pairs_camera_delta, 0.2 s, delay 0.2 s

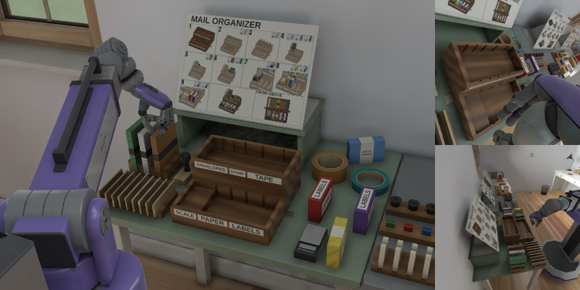R -160 -43 1519, -4 92 38, 100 1 10, 13, tips 15 33 122, 24 61 122, 6 61 123, -9 31 78, -18 32 70. Base. Camera 1822, -7 -84 -54

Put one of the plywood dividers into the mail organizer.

position x=-74 y=+31 z=+66 rotation rx=+5.1 ry=+14.1 rz=+3.1 grip=-1 index index_x=+0 index_y=+0 index_z=+0 middle middle_x=+0 middle_y=+0 middle_z=+0 ring ring_x=+0 ring_y=+0 ring_z=-1 little little_x=+0 little_y=+0 little_z=+0 | base forward=+0 left=+0 turn_left=+0.0
